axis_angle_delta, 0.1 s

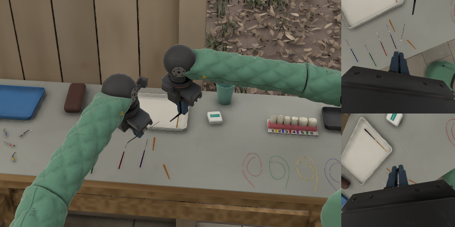R 812 -462 149, 13 -25 -96, -99 -3 -12, 6. L 828 -285 160, 11 -40 -91, -99 2 -13, 2. Camera 27 538 1069, 51 -62 -59, -77 -64 0

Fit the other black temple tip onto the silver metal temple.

right position: -0.7 0.4 2.0; rotation: 0.05 -0.17 -0.98 6.1; gripper: 0.0
left position: -1.1 -0.1 1.0; rotation: -0.01 -0.14 -0.99 3.0; gripper: 0.0
